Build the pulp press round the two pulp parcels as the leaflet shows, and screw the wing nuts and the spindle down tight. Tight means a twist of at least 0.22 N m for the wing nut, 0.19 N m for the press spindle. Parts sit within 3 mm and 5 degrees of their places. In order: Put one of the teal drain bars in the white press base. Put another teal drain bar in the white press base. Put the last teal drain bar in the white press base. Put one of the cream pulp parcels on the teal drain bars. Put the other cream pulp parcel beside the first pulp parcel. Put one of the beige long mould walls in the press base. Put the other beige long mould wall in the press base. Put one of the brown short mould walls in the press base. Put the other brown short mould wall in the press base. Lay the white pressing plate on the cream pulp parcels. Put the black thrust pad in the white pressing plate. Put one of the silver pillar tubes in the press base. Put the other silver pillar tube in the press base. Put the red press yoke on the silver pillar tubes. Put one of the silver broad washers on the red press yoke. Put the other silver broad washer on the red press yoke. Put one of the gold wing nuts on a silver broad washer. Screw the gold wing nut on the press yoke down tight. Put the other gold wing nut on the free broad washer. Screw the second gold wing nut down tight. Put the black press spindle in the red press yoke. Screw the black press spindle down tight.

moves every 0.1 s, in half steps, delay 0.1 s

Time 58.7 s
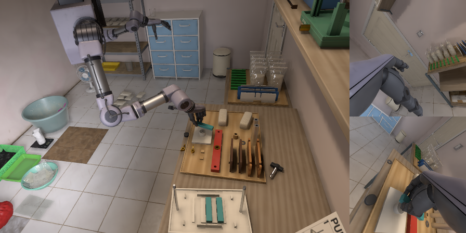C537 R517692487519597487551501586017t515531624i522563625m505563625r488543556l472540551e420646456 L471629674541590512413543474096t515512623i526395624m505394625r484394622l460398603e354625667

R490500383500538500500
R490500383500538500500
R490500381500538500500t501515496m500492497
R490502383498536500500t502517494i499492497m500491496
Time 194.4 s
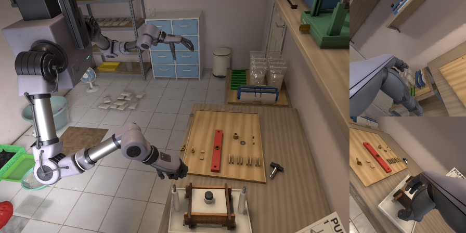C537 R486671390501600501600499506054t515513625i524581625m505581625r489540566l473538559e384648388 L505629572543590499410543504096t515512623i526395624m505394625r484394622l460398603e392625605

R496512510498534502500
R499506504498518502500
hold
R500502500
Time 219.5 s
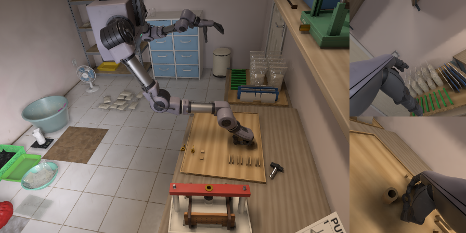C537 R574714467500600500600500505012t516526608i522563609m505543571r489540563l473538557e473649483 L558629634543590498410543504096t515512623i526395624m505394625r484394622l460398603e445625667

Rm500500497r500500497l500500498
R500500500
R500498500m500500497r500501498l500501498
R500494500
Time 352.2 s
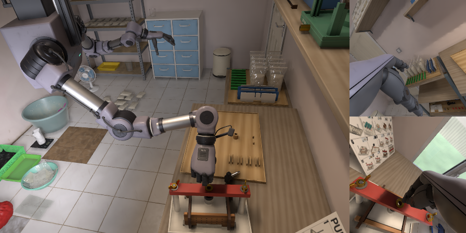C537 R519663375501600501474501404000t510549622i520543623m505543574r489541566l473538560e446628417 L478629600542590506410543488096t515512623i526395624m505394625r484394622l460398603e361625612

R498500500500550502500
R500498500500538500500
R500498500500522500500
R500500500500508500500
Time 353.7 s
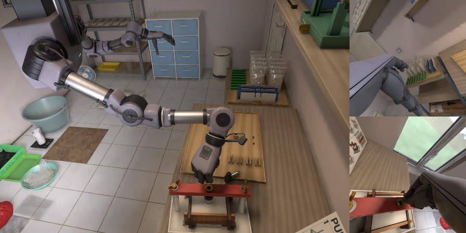C537 R519663375501600501438501421000t510549622i520543623m505543574r489541566l473538560e456615420 L478629599542590506410543488096t515512623i526395624m505394625r484394622l460398603e361625612

Rt505472503i503528504
Rt505472502i503529502
Ri502518498
Ri501509498
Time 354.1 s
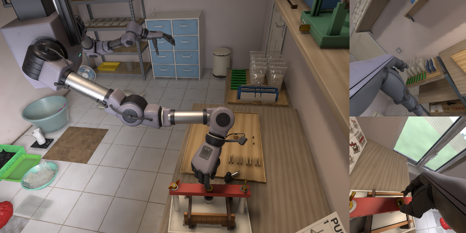C537 R519663375501600501438501421020t515522625i522570627m505543574r489541566l473538560e456615420 L478629599542590506410543488096t515512623i526395624m505394625r484394622l460398603e361625612

hold
hold
hold
hold
R500498500500490500500
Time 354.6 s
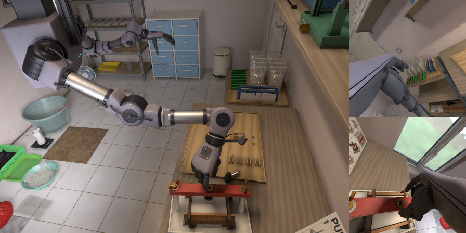C537 R519663375501600501438501421027t515517625i523575625m505543574r489541566l473538560e456615420 L478629599542590506410543488096t515512623i526395624m505394625r484394622l460398603e361625612

R498496502500476500500
R496498501500468500500
R496498501500466500500
R498488500500470500500
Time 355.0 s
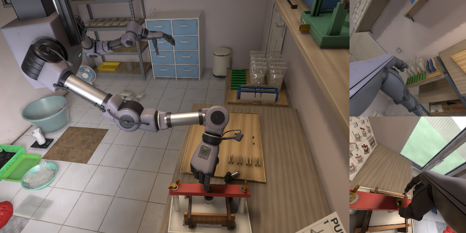C537 R518662375500600501453501412027t515517625i523575625m505543574r489541566l473538560e452621419 L478629599542591506410543488096t515512623i526395624m505394625r484394622l460398603e361625612

R498476500500482500500
R500468500500486500500
R500466500500484500500
R500478498500464500500
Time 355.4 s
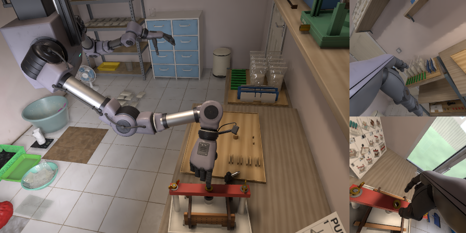C537 R518657375500600501467501406027t515517625i523575625m505543574r489541566l473538560e449625418 L478629599542590506410543488096t515512623i526395624m505394625r484394622l460398603e361625612

R500492498500442500500
R498500498500422500500
R500500498500408500500
R501500496500402498500
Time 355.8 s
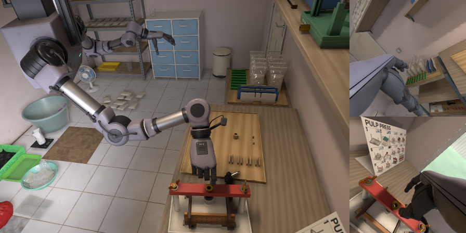C537 R518655375500600501513501401027t515517625i523575625m505543574r489541566l473538560e440632413 L478629600542591506410543488096t515512623i526395624m505394625r484394622l460398603e361625612

R501500496500400498500
R501500496500398498500
R502500498500400498500
R502500498502400498500
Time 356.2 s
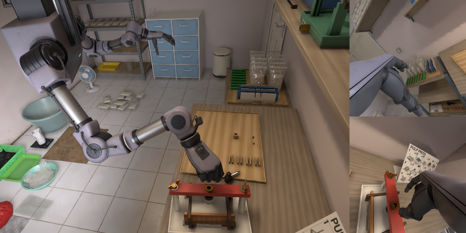C537 R518655374500600500576500435027t515517625i523575625m505543574r489541566l473538560e425637398 L478629599542591505410543488096t515512623i526395624m505394625r484394622l460398603e361625612

R502500498502398498500
R502498498502398498500
R502498498504400501500
R504498499504400501500
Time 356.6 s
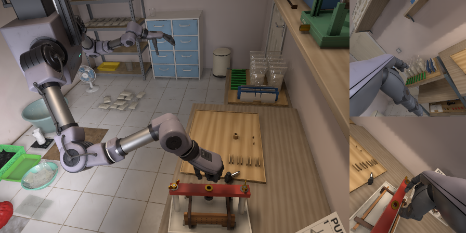C537 R519655374500600499600500504027t515517625i523575625m505543574r489541566l473538560e416629379 L478629599542591506410543488096t515512623i526395624m505394625r484394622l460398603e361625612

R504498499502400498500
R504498501502402498500
R504498499502402500500
R504498501502414500500
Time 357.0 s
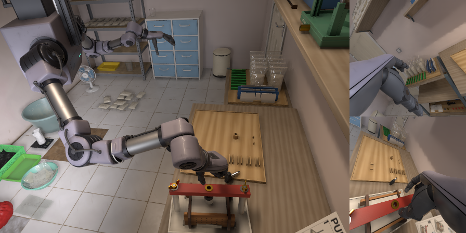C537 R519655374500600499571500570027t515517625i523575625m505543574r489541566l473538560e425620377 L478629599542590506410543488096t515512623i526395624m505394625r484394622l460398603e361625612

R503500505502430500500
R499512504502452502500
R499524504502474502500
R500534502500490502500
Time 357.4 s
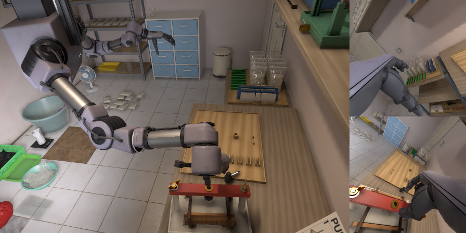C537 R520657374501600501533499594027t515517625i523575625m505543574r489541566l473538560e443611386 L478629599542590506410543488096t515512623i526395624m505394625r484394622l460398603e361625612

R500536500
R500524502
R500510500t500502500i500499500
Rt500506500i500496500
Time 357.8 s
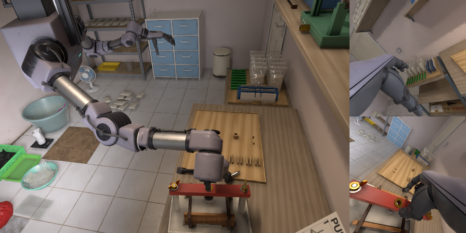C537 R520663375500600501531499595027t515518625i523575625m505543574r489541566l473538560e446610389 L478629600542590506410543488096t515512623i526395624m505394625r484394622l460398603e361625612

Rt500506500i500495500
Rt500506500
Rt500505500i500496500
Rt500505500i500496500
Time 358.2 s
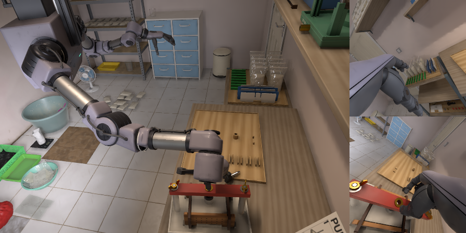C537 R520663374500600501531499595018t515524625i523571625m505543574r489541566l473538560e446610389 L478629599542590506410543488096t515512623i526395624m505394625r484394622l460398603e361625612

Rt500505500i500496500
Rt500505500i500496500
Rt500505500i500496500
Rt500505500i500496500
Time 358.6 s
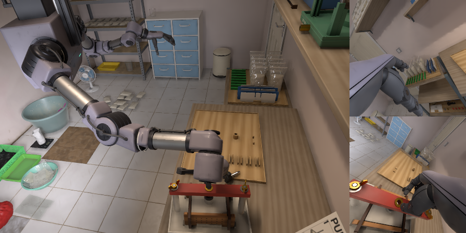C537 R520663374500600501531499595010t515530625i522566625m505543574r489541566l473538560e446610389 L478629599542590506410543488096t515512623i526395624m505394625r484394622l460398603e361625612

Rt500505500i500495500
Rt500505500i500495500
Rt500505500i500495500
Rt500505500i500495500
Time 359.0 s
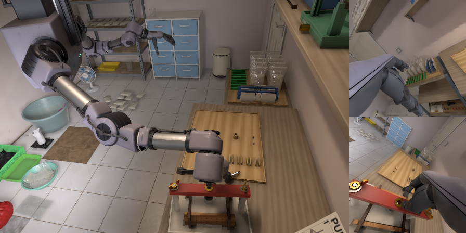C537 R520663374500600501531499595001t515536625i522560626m505543574r489541566l473538560e446610389 L478629599542590506410543488096t515512623i526395624m505394625r484394622l460398603e361625612

Rt500505500i500495500
Rt500505500i500495500
Ri500495500
Ri500495500
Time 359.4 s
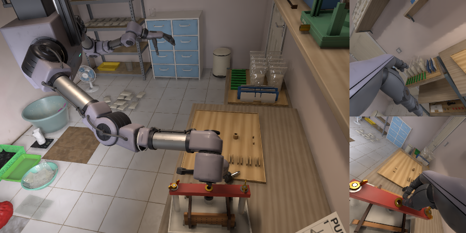C537 R520663374500600501531499595000t515541625i521555626m505543574r489541566l473538560e446610389 L478629599542590506410543488096t515512623i526395624m505394625r484394622l460398603e361625612

Rt500508497i499492497r500500499l500500499
Rt502522491i498479490m500500497r500500497l500500497
Rt504531484i497471482
Rt507537478i497465476m500500497r500500497
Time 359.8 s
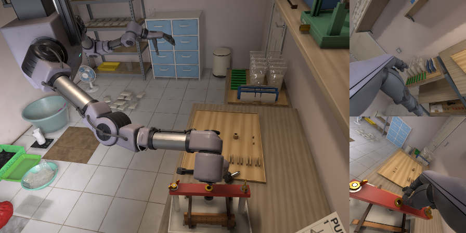C537 R520663374500600501531499595000t513545624i521551625m505543572r489541564l473538558e446610389 L478629599542590506410543488096t515512623i526395624m505394625r484394622l460398603e361625612

R500500500500522500500t508535479m500500497r500500497l500500498
R496500499500548500500t509526484i499479484m500500497l500500498
R492502501500556500500t509523486i499484488m500500497r500500497l500500498
R495502503502550500500m500500497r500500497l500500498
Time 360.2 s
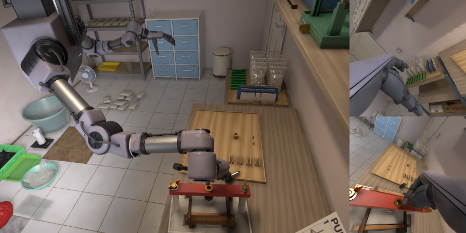C537 R519663374500600500551500586000t510556618i519535617m505545570r489541561l473538555e439615385 L478629599542591506410543488096t515512623i526395624m505394625r484394622l460398603e361625612

R501500504502542498500m500500497l500501498
R500498502500534498500m500500497r500501497l500501498
R498500502500520498500m500500497l500501498
Rt508520488m500500497r500501498l500501498
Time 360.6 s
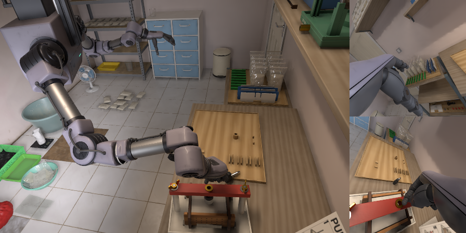C537 R519663375500600500573500568000t511558617i519535617m505547569r488541558l473539553e427621380 L478629599542591506410543488096t515512623i526395624m505394625r484394622l460398603e361625612

R500500500500502500500r500501499
Rr500501499l500501499
Rm500499498r500501499
hold
R502500500500502500500t508518489
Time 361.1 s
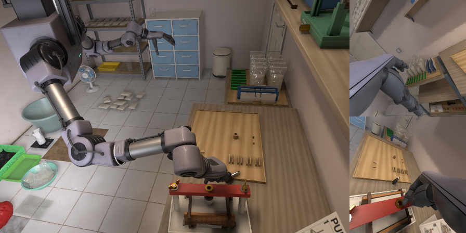C537 R519663375500600500575499567000t511560617i519535617m505549568r488543556l472540551e425622379 L478629599542590506410543488096t515512623i526395624m505394625r484394622l460398603e361625612

R500500500500522500500
R500500500500548500500
R496502499500576500500
R498502500500596500500
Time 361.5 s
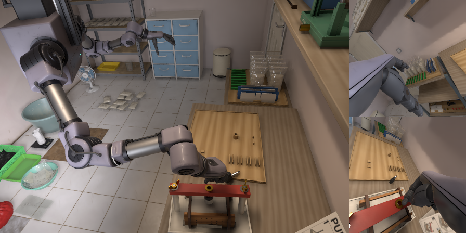C537 R519663375500600500585500553000t511560616i519535617m505549568r488543555l472540551e422623378 L478629599542590506410543488096t515512623i526395624m505394625r484394622l460398603e361625612

R500500502502594498500
R502500502500578498500
R502500500500562500500
R500500500500544500500
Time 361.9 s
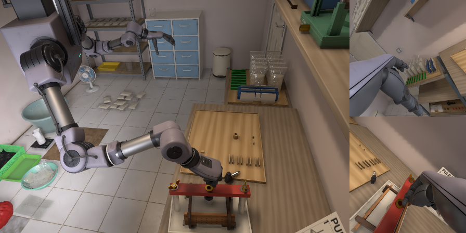C537 R519663375501600501600500492000t511560616i519535617m505549568r488543555l472540551e415631382 L478629599542590506410543488096t515512623i526395624m505394625r484394622l460398603e361625612

R500500500498528500500
R500502500498516502500
R500502500500508502500
R500500500
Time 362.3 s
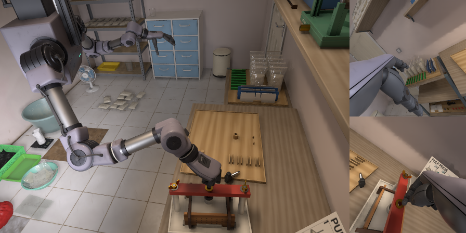C537 R519663375501600501595500469000t511560616i519535617m505549568r488543555l472540551e416635387 L478629599542590506410543488096t515512623i526395624m505394625r484394622l460398603e361625612

hold
hold
R500500500500526500500
R500500500500552500500
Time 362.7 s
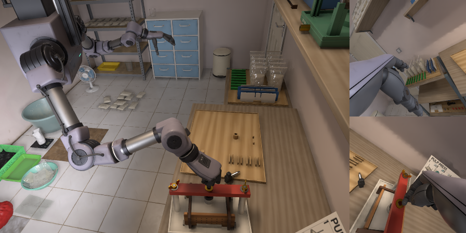C537 R519663375500600501595500467000t511560616i519535617m505549568r488543555l472540551e417635388 L478629599542590506410543488096t515512623i526395624m505394625r484394622l460398603e361625612

R500500502500556500500
R500500502500550500500
R500500500498542502500
R500502500500534502500
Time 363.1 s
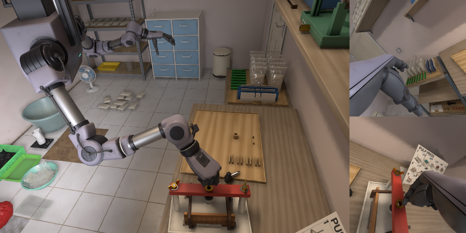C537 R519663375501600501577500436000t511560616i519535617m505549568r488543555l472540551e421639397 L478629600542590506410543488096t515512623i526395624m505394625r484394622l460398603e361625612

R500500502500520500500
R500500500
hold
hold
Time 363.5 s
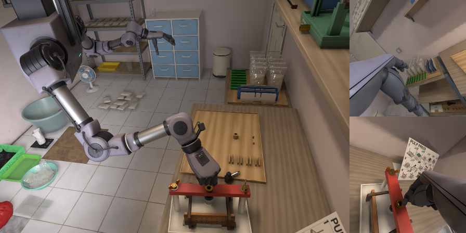C537 R519663375501600501565500424000t511560616i519535617m505549568r488543555l472540551e424639401 L478629599542590506410543488096t515512623i526395624m505394625r484394622l460398603e361625612

hold
R500500500500526500500
R500500500500556502500
R502500502500584502500
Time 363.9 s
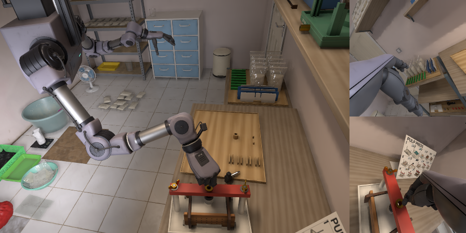C537 R519663374501600501555500417000t511560616i519535617m505549568r488543555l472540551e426639403 L478629599542591506410543488096t515512623i526395624m505394625r484394622l460398603e361625612

R502500502500598500500
R500498500500592500500
R500498500498572502500
R500498500498558502500
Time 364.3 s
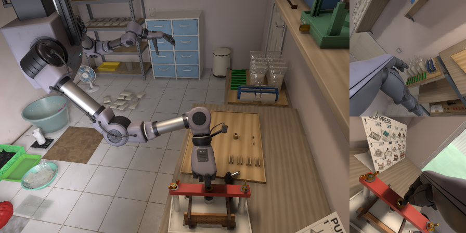C537 R519663375501600501495501400000t511560616i519535617m505549568r488543555l472540551e439634414 L478629600542590506410543488096t515512623i526395624m505394625r484394622l460398603e361625612

R500500502500542502500
R500500500500526502500
R500500500500514500500
hold
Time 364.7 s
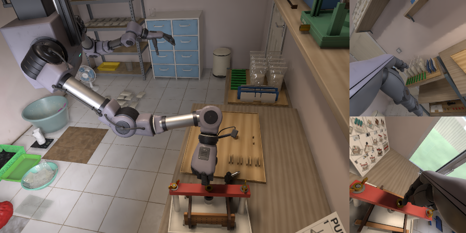C537 R519663375500600500468501405000t511560616i519535617m505549568r488543555l472540551e448627418 L478629599542590506410543488096t515512623i526395624m505394625r484394622l460398603e361625612

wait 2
Ri499485489m500499499
Rt505505497i500497497m500498500r500499502l500499502
Rt503479506i502521507m500498501r500499505l501498505
Rt499462508i503534508m500496504r500498509l501498507
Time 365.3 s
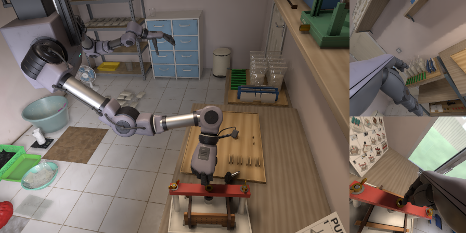C537 R519663375501600501467501406000t511559617i520536618m505548569r488542556l472539552e448626418 L478629599542590506410543488096t515512623i526395624m505394625r484394622l460398603e361625612

Rt502465507i504538508r500498508l500499505
Rt500468505m500498503r500499505l500500504
Rt504485501m500499503r500500503l500500502
Rm500499502r500500501
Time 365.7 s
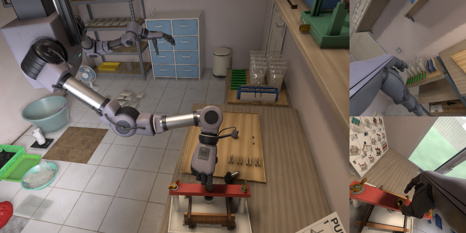C537 R519663375501600501467501406022t512522624i523574626m505544573r489540565l473538559e448626418 L478629599542590506410543488096t515512623i526395624m505394625r484394622l460398603e361625612

hold
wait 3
R500498500
R498486500
R494472501
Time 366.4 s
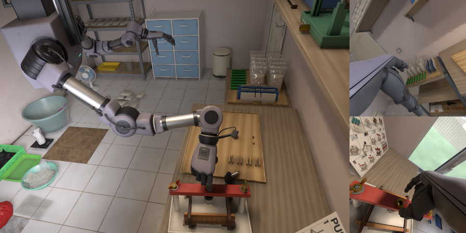C537 R519663375501600501467501406027t515517624i523575626m505544574r489540566l473538559e448626418 L478629599542590506410543488096t515512623i526395624m505394625r484394622l460398603e361625612

R496464501500494500500
R498464500500484502500
R500478498500462502500
R500494498500440500500
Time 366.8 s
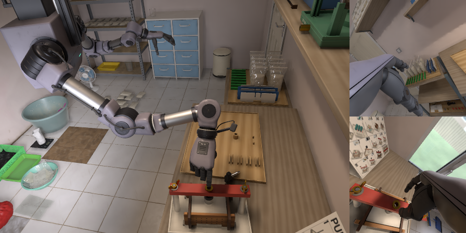C537 R518656375501600501472501404027t515517624i523575626m505544574r489540566l473538559e447627417 L478629599542590506410543488096t515512623i526395624m505394625r484394622l460398603e361625612

R498502498500418500500
R500500498500406500500
R503500496500402498500
R503500496500400498500
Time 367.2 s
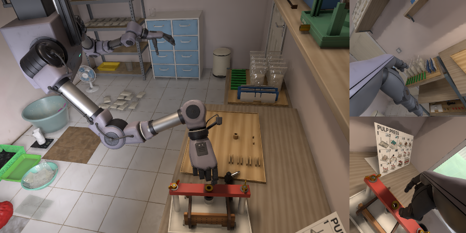C537 R518655375499600500527500404027t515517624i523575626m505544574r489540566l473538559e436635410 L478629600542591506410543488096t515512623i526395624m505394625r484394622l460398603e361625612

R501500496500400498500
R500498498502398498500
R500498498502396498500
R502500498502400498500
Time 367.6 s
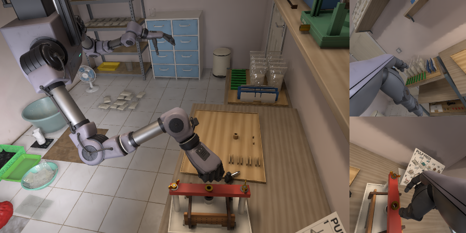C537 R519655374500600500585500447027t515517624i523575626m505544574r489540566l473538559e421635391 L478629600542591506410543488096t515512623i526395624m505394625r484394622l460398603e361625612

R504500501502402498500
R504500501502398498500
R502498498502400498500
R502498498502400500500
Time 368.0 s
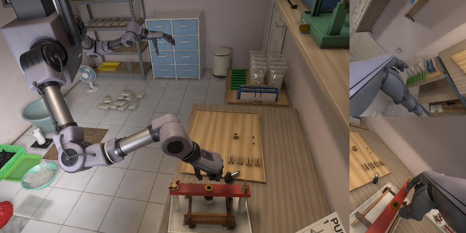C537 R519655374500600499598500518027t515517624i523575626m505544574r489540566l473538559e417625376 L478629599542591506410543488096t515512623i526395624m505394625r484394622l460398603e361625612

R504498499502402500500
R506498501504404501500
R504498503502418500500
R501500504502434500500
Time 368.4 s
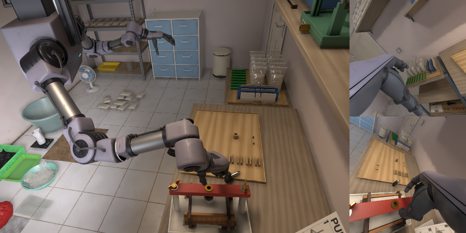C537 R520655374501600500562500578027t515517624i523576626m505544574r489540566l473538559e431617380 L478629599542590506410543488096t515512623i526395624m505394625r484394622l460398603e361625612

R500514502500456502500
R502526502500478502500
R500536502500492502500
R498536502
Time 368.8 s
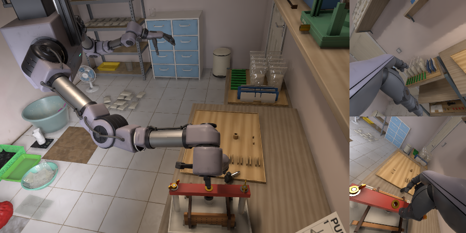C537 R520658374501600501532499595027t515517624i523576626m505544574r489540566l473538559e444610387 L478629599542590506410543488096t515512623i526395624m505394625r484394622l460398603e361625612

R500522500
Rt500502500i500498500
Rt500506500i499494500
hold
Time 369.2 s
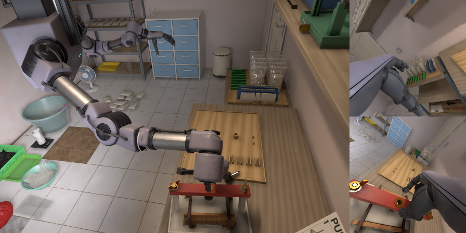C537 R520663374500600501531499595027t515518624i523575626m505544574r489540566l473538559e446610389 L478629600542590506410543488096t515512623i526395624m505394625r484394622l460398603e361625612

Rt500505500i499494500
Rt500504500i499494500
Rt500504500i499494500
Rt500504500i499494500
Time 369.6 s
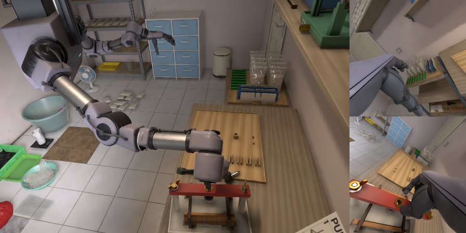C537 R520663374500600500531499595017t515524624i522568626m505544574r489540566l473538559e446610389 L478629599542590506410543488096t515512623i526395624m505394625r484394622l460398603e361625612

Rt500504500i499494500
Rt500505500i499494500
Rt500505500i499494500
Rt500505500i499493500
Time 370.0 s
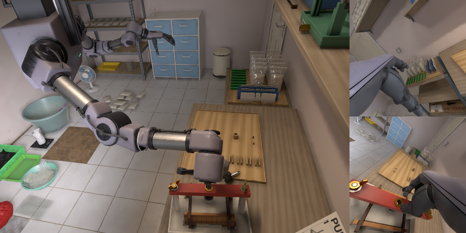C537 R520663374500600500531499595008t515529625i522560626m505544574r489540566l473538559e446610389 L478629599542590506410543488096t515512623i526395624m505394625r484394622l460398603e361625612

Rt500505500i499493500
Rt500505500i499493499
Rt500505500
Rt500505500
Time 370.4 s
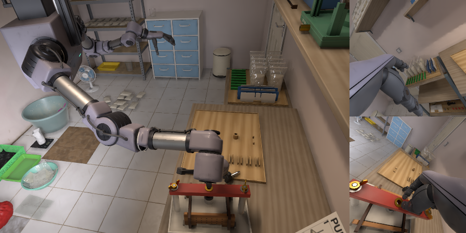C537 R520663374500600500531499595000t515535625i521552626m505544574r489540566l473538559e446610389 L478629599542590506410543488096t515512623i526395624m505394625r484394622l460398603e361625612

Rt500505500
Rt500506500
Rt501505498i500495498
Rt502517493i499483492m500500497r500500498l500500498
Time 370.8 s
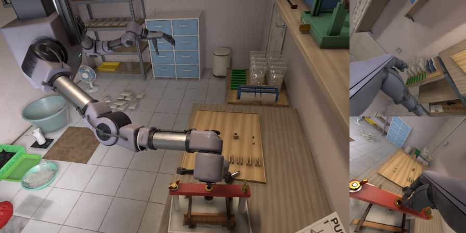C537 R520663374500600500531499595000t515539625i521551626m505544574r489540566l473538559e446610389 L478629599542590506410543488096t515512623i526395624m505394625r484394622l460398603e361625612

R500500500500504500500t504529485i498470483r500500497
R498500500500526500500t506537479i497464476m500500497r500500497l500500497
R496500499500550500500t507535480m500500497r500500497
R494502501500556500500t509527483i498473480m500500497r500500497l500500498
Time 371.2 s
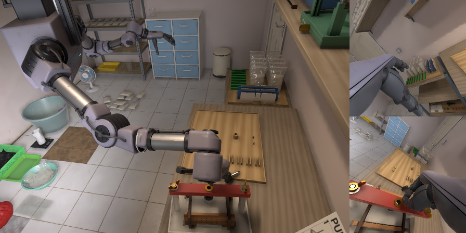C537 R520663374500600500539500592000t510549621i520541622m505544572r489540563l473538557e443613387 L478629600542590506410543488096t515512623i526395624m505394625r484394622l460398603e361625612

R495500503502552500500t509520488i499482486m500500497r500500497l500500498
R499500504502544498500i499483487m500500497r500500497l500500498
R500500502502534498500m500500497r500501497l500500498
R498500500500518498500m500500497r500501497l500501498
